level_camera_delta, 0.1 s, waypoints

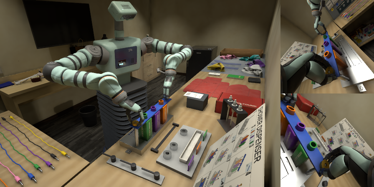R -44 390 592, 0 100 1, 94 0 -34, 20, tips 12 23 104, 20 57 105, 4 56 105. L 129 390 837, 0 100 0, 26 0 96, 20, tips 16 -23 104, 19 -55 105, 5 -56 105. Base. Camera 544, -2 40 92, 100 6 0

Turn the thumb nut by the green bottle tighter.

R500499500500534500486t505529487i498482494m501486495 L500500499500534500483t500470487i499513496m500515493 B500500500
